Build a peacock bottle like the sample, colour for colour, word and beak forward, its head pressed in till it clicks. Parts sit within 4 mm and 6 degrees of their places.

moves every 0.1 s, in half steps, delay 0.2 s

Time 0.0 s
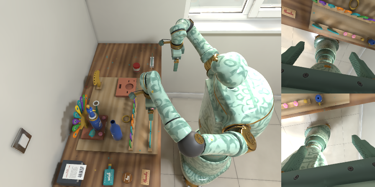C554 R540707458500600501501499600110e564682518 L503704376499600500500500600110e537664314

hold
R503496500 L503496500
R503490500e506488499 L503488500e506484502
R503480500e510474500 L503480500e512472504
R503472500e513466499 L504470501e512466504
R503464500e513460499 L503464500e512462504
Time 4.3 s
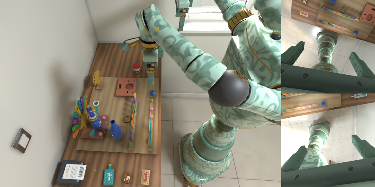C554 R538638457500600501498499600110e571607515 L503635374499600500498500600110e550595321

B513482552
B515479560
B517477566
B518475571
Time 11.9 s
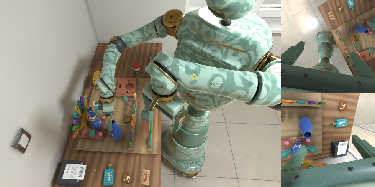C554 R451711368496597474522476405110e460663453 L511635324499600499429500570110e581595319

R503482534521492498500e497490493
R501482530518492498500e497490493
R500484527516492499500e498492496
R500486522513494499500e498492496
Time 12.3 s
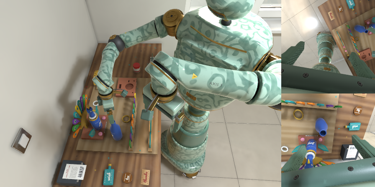C554 R452708375499599488527489404110e459661452 L511635324499600499429500570110e581595319

R500486517510494500500e498494496
R500488514510494500500e500496497
R499492512507496500500
R500494507
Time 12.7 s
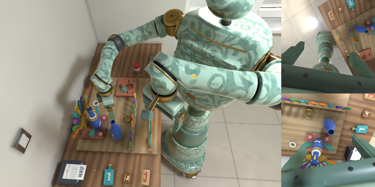C554 R452705379499600497531498405110e459659451 L511635324499600499429500570110e581595319

R501496506503498500500
R500498503
hold
hold
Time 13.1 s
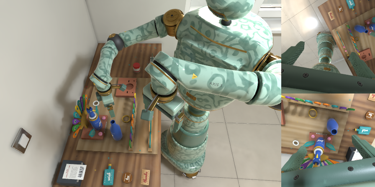C554 R451704381500600501533501406110e459658451 L511635324500600499429500570110e581595319

hold
hold
R502498501
hold
R502498501
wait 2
R496516495500500500490 L513508499
R489536488500500500469 L526518498
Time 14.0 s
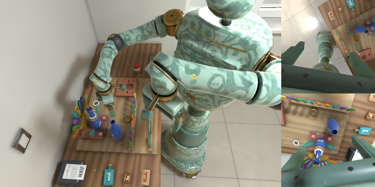C554 R451704381500600501533501406110e459658451 L511636324500600499429500570110e581595319

R482558480 L542530495
R477574474499500502479 L556540493
R475580473 L569550492
R475576473499500502492 L576554492
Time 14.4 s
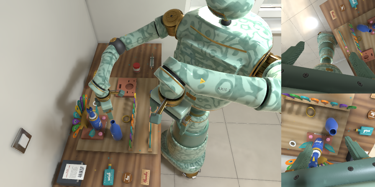C554 R447716377500600501533501406058e462665447 L519642324499600499429500570110e590597312

R481560479 L579556492
R488540486 L578556493
R493518495 L578556493
R498504499 L576556492
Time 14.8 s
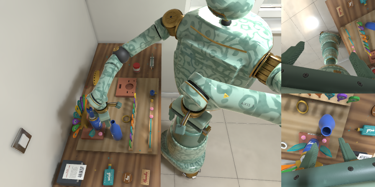C554 R443730372500600501534501406050e466671440 L538656322499600499429500571110e606603304

L576556492
L576556492
L577556491
L579558492
